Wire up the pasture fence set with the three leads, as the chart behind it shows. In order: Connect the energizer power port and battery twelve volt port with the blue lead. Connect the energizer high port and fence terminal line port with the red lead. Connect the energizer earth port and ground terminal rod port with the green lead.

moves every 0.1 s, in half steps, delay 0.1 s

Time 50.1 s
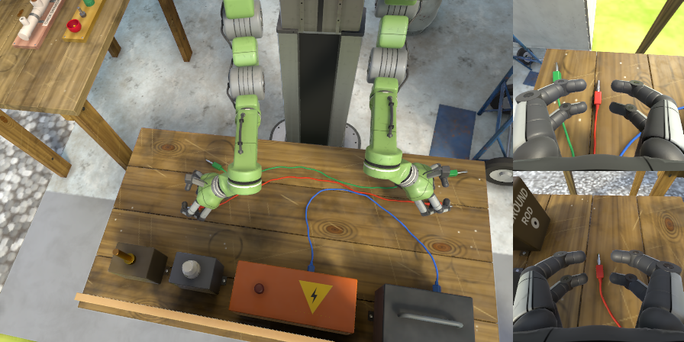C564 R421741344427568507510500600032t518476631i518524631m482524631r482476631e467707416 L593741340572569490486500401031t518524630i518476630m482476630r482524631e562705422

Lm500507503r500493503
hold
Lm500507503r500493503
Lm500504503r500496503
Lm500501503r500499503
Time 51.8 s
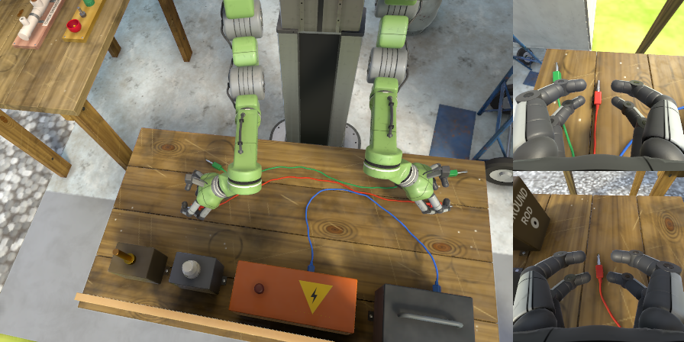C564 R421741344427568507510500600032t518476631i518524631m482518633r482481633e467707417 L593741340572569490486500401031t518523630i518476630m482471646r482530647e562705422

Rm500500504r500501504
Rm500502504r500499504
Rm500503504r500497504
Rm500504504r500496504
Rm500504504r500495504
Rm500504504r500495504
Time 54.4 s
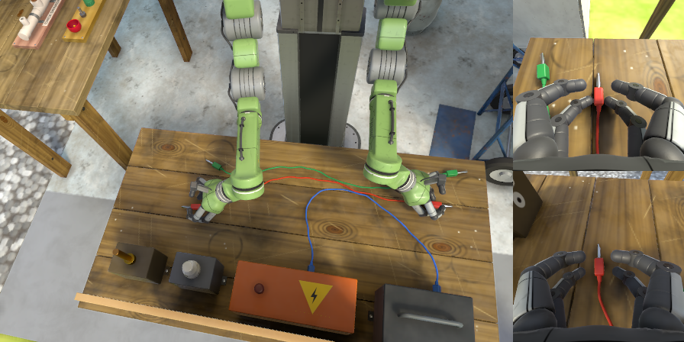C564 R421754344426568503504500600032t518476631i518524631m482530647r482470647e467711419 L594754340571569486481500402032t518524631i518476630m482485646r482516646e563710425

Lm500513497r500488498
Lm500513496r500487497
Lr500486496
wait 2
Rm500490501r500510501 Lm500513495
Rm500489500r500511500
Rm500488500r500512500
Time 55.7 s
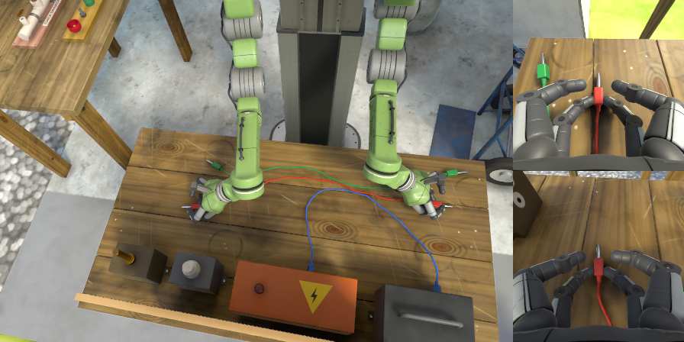C564 R421754344426568503504500600032t518476631i518524631m482514647r482487647e467711419 L594754340571569486481500402032t518524631i518476630m482487648r482514648e563710425

Rm500486495
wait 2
R500488503500498500500 L501486501500502500500
R500474503500496500500 L499472501500504500500
R501460501501492501500 L484456499500512500500
R504452498501486501500 L467450497500518500500
R507458495503480503500 L445458496499526501500
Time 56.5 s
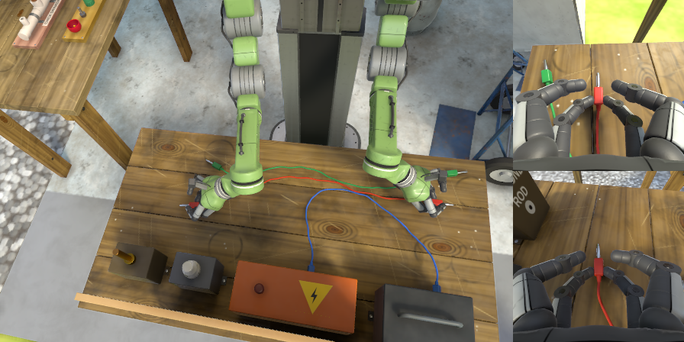C564 R421748344426567500500499600032t518476631i518524631m482514647r482487647e467711421 L592747339570569482474500403032t518524631i518476630m482487648r482514648e563708426

R508468494504474504500 L426472492499532501500
R510478492504470504500 L416482489499534501500
R509484490504468504500 L413486486499536501500
R511486488506468505500 L412486488499536501500
R512488489506468505500 L412486488499536501500
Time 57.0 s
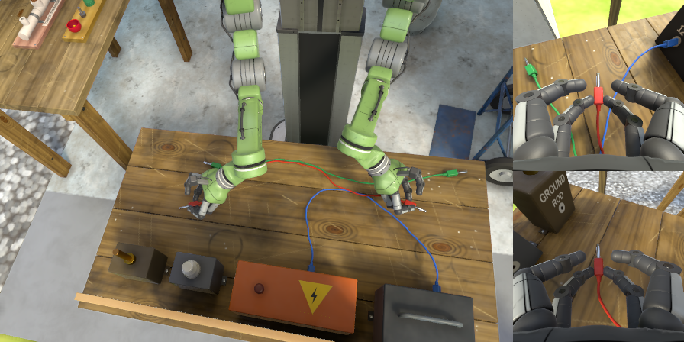C564 R424741341426565483473494596032t518476631i518524631m482514647r482487647e467711427 L570740336560570461446499416032t518524631i518476630m482487648r482514648e563707430

R512486489504466504500 L412486488499536501500
R511484491504466504500 L412486488499536501500
R511486491504468504500 L412486488500536503500
R511488491504468504500 L412486488500536503500
R509490490504468504500 L412490488499536501500
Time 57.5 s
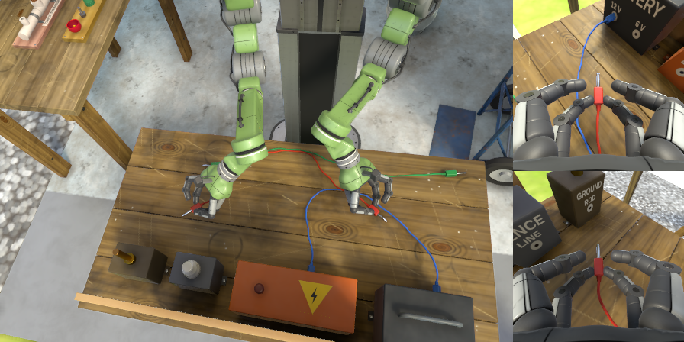C564 R427737337432564465446488583032t518476631i518524631m482514647r482487647e467712434 L546737331543570443421498438032t518524631i518476630m482487648r482514648e562707430

R511490488504468504500 L409494488499536501500
R511496488504466504500 L406498485500536503500
R512500487503466503500 L403502485500536503500
R512504487504468504500 L401506484500534503500
R512506487504468504500 L401506484497534503500
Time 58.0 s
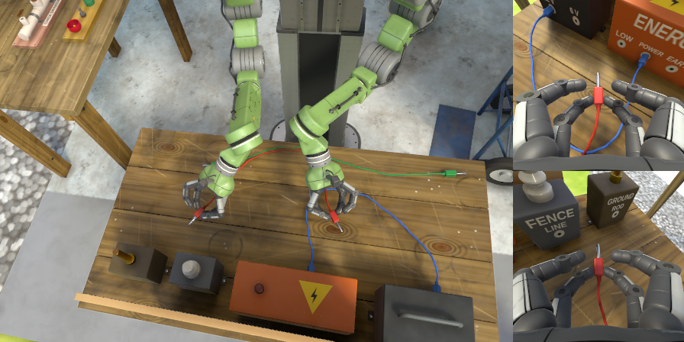C564 R430736333443563448423482562032t518476631i518524631m482514647r482487647e466713440 L519736327522570432406497467032t518524631i518476630m482487648r482514648e558707426

R512508487504466504500 L401506484497534503500
R514506488504466504500 L401508484500534503500
R514506488504468504500 L401506484500534503500e469494475
R513506485504468504500 L403506482500536503500e467492473
R509510481503470503500 L408508479500534503500e466492472
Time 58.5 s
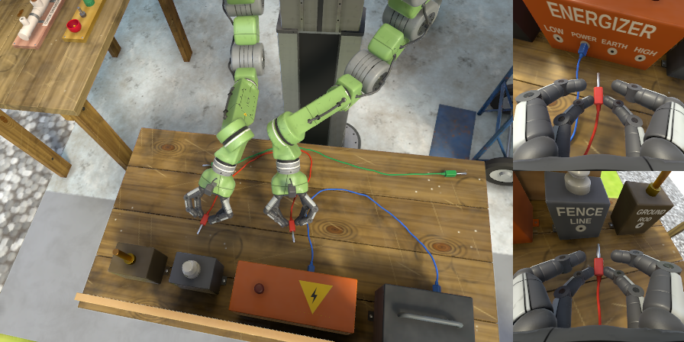C564 R434738328459564436409476535032t518476631i518524631m482514647r482487647e466713444 L491738322499570428400496498032t518524631i518476630m482487648r482514648e549707419

R507514477503474503500 L417514476499528501500
R504518471503484503500 L439518469499520501500
R501522469501490501500 L461522465500514503500
R499518475 L481520470
R498510485 L496514478
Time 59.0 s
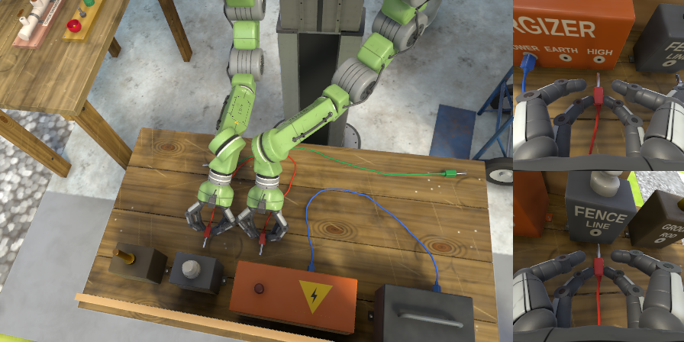C564 R435743320469565431405474518032t518476631i518524631m482514647r482487647e465714440 L472743315484569430402496518032t518524631i518476630m482487648r482514648e540705411

R500504494 L504506490
hold
hold
L501498501
hold
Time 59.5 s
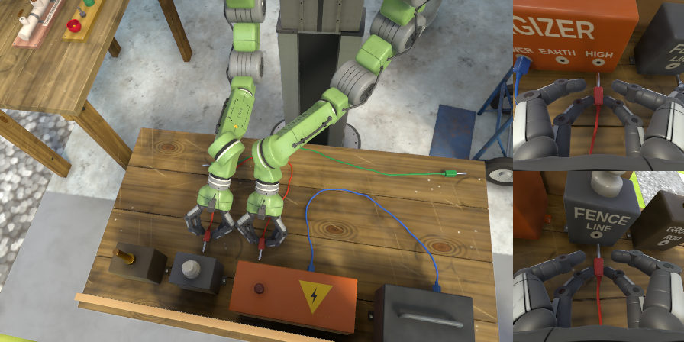C564 R435744319469565431405474518032t518476631i518524631m482514647r482487647e465714438 L472745312484569430402495518032t518524631i518476630m482487648r482514648e539705409

hold
hold
hold
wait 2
R502498491 L501498490500502500500
R500500482 L499496480
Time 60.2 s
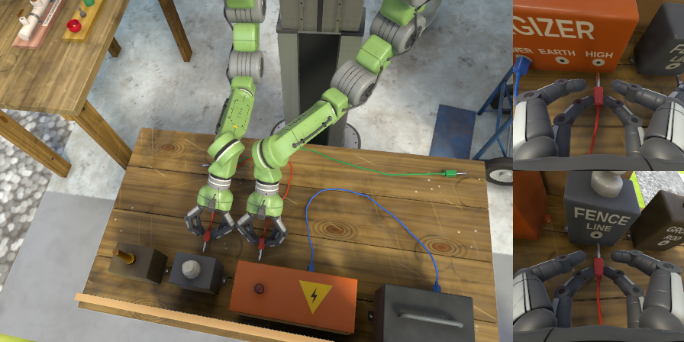C564 R435745319469565431405474518032t518476631i518524631m482514647r482487647e465714438 L472745312484569430402495518032t518524631i518476630m482487648r482514648e539705409

R499500475 L497496473499502501500
R497498473 L496500472
R499498477 L499500477
R501498487 L499496486
R501498496
